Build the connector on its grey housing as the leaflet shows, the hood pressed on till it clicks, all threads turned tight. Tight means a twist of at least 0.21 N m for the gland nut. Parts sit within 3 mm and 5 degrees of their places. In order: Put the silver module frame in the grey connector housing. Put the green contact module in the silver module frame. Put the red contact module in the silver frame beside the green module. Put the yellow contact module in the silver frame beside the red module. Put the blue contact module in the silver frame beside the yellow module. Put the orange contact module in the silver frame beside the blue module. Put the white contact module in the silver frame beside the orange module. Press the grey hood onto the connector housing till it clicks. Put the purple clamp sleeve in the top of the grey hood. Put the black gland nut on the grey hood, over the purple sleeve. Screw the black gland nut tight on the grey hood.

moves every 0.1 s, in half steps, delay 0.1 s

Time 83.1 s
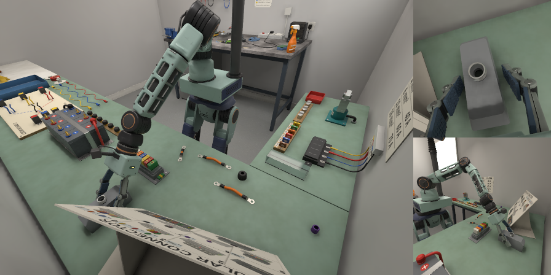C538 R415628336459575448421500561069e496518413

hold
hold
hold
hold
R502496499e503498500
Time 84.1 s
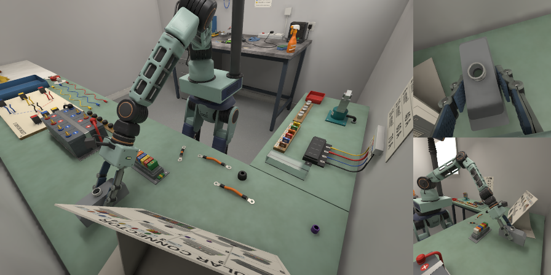C538 R416613337462575446419500558051e493505420

R508468529497456502500e502486509
R509486531495448504500e487496503
R507490535497446502500e464496503
R508494539498444501500
R511496540500444500500
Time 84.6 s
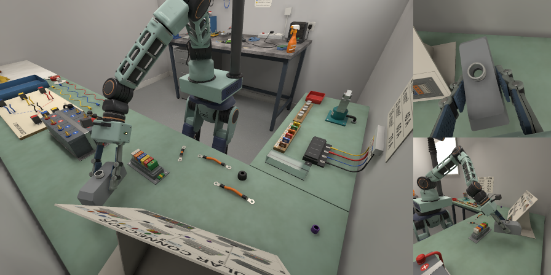C538 R418608346490573433401500514051e487502422

R512498539502444499500
R511496540502444499500
R509498541503444500500e446520496
R509496541503446500500e451524495
R511498540503444500500e449526497
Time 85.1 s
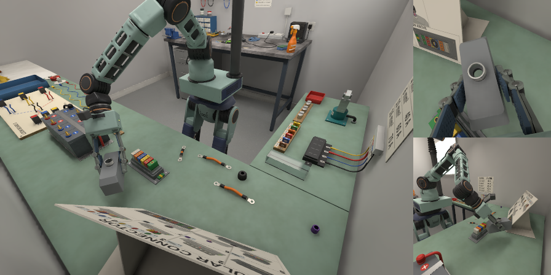C538 R421607357525575438407500462051e472505422

R511498540500446500500e450526498
R508500539500448500500e455528497
R507502535500452500500
R507508528501462502500
R505516516500478500500
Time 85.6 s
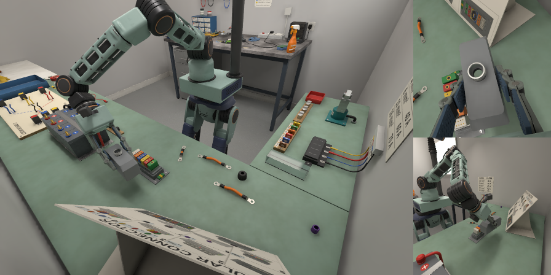C538 R423608366549575457434500425051e461512422

R503512508500490500500
hold
hold
R514498517
R528498536
